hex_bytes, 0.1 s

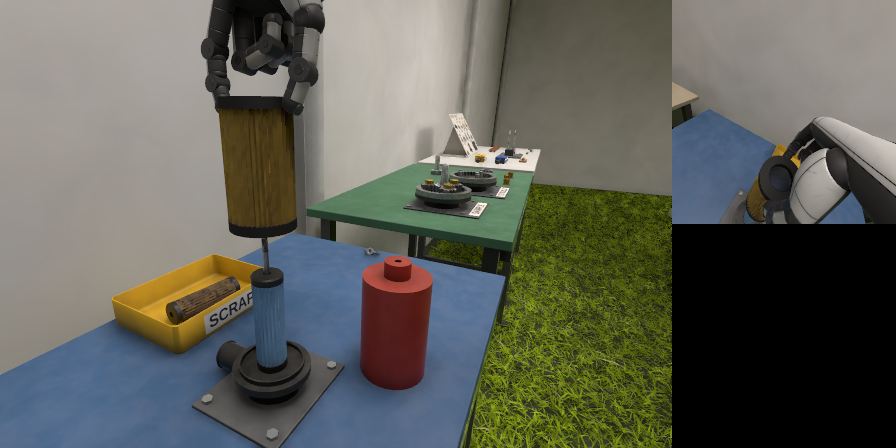R -87 -10 425, -10 98 -19, -89 0 46, 50, tips 22 19 176, 21 115 178, 9 64 89, -14 60 80, -31 59 73. Camera 383, 0 31 95, 100 0 0

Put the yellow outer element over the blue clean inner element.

7E37F48A3800800800BFE800800800800800800800800800800800800800800800
